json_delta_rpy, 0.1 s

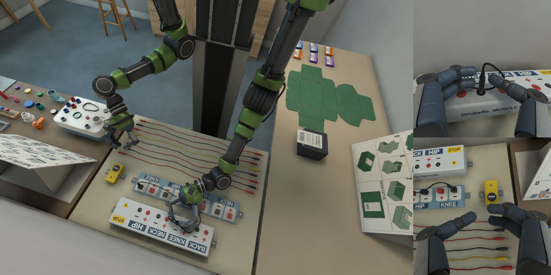R 406 -261 127, 58 1 -82, 1 -100 -1, 17, tips 0 -18 129, 12 16 131, -12 17 131. L 596 36 73, 98 -17 -3, -17 -98 -4, 18, tips 0 18 130, 12 -17 131, -12 -17 131. Base. Camera 664 124 810, -52 -10 -85, -28 96 6

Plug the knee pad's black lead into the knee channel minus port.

{"right": {"grip": 0.13}, "left": {"rotation": {"roll": -0.1, "pitch": -0.1, "yaw": -2.5}, "grip": 0.14}}
